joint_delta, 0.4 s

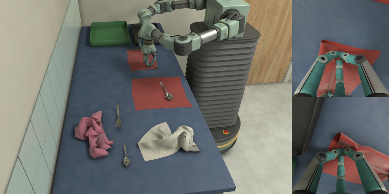R joints 77 28 -78 92 -141 116 113, 531 -128 23, 0 1 -100, 0 100 1, 0, tips 0 -6 146, 7 4 148, -7 7 147. L joints 81 26 -86 90 -133 110 73, 534 110 24, 0 0 -100, 71 70 0, 0, tips 0 5 145, 7 -4 148, -7 -7 146. Torso joints 338. Base. Camera 747 1569 874, -11 -79 -61, -99 13 0

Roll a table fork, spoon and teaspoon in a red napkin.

R502503499495501500495544t500473500i521512498m478510499 L501501498495500501496543t500527502i522488499m479491500 B500500500
